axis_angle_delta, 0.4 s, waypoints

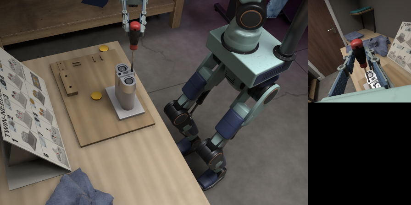R 470 -79 1138, 48 84 -24, 87 -50 0, 31. Camera 959 657 1851, -41 -49 -77, -83 55 9

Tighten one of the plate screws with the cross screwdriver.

position: -0.4 0.3 -0.5; rotation: -0.02 0.07 -1.00 17.9; gripper: 2.3
